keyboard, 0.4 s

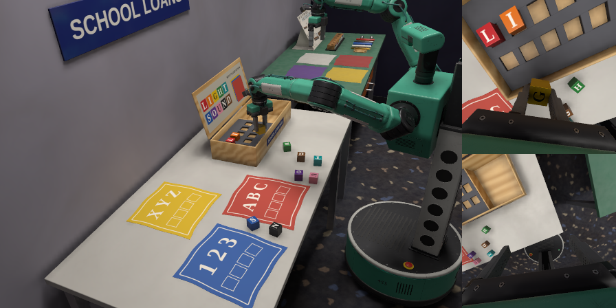R 390 529 1913, 0 100 0, 61 0 79, 110. L 79 806 1553, 0 100 0, 87 0 49, 34. Base. Camera 961, -4 52 86, 100 7 0

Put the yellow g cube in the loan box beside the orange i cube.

L> a23 w27 e14 x8
